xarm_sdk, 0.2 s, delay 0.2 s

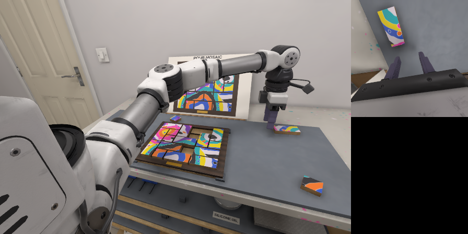R 782 -307 65, -2 1 -100, -100 -7 2, 48. Base. Camera 194 -193 389, 81 35 -47, 35 -93 -9
arm.set_servo_cartesian([781.5, -307.1, 65.1, 178.9, 0.8, -85.7])
arm.set_gripper_position(374)
base.move(0.0, 0.0, 0.0)

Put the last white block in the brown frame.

arm.set_servo_cartesian([809.9, -361.0, 51.2, 179.4, 0.6, -85.4])
base.move(-0.1, 0.0, 0.0)
